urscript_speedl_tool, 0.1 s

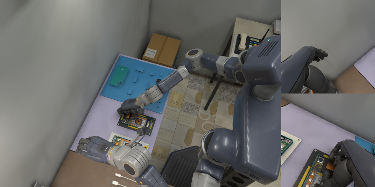R -27 1197 624, -9 96 -26, -94 0 33, 19, tips 16 22 106, 17 69 108, 6 44 70, -10 41 63, -22 40 57. L -119 872 319, -23 97 12, 85 26 -46, 96, tips 15 12 123, 21 -106 124, 4 -106 125, -12 -107 122, -28 -104 102. Base. Camera 2029, 3 84 55, 100 -4 0

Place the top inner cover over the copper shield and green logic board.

speedl(in_tool([-0.002, 0.000, 0.009, 0.00, 0.00, 0.00]), a=5) # right
rq_move(208) # right
set_thumb([0.000, 0.000, 0.000]) # right
set_index([0.000, 0.000, 0.000]) # right
set_middle([0.000, 0.000, 0.000]) # right
set_ring([0.000, 0.000, 0.000]) # right
set_little([0.000, 0.000, 0.000]) # right
speedl(in_tool([0.000, 0.000, 0.000, 0.00, 0.00, 0.00]), a=5) # left
rq_move(0) # left
set_thumb([0.000, 0.000, 0.000]) # left
set_index([0.000, 0.000, 0.000]) # left
set_middle([0.000, 0.000, 0.000]) # left
set_ring([0.000, 0.000, 0.000]) # left
set_little([0.000, 0.000, 0.000]) # left
set_base([0.000, 0.000, 0.00])
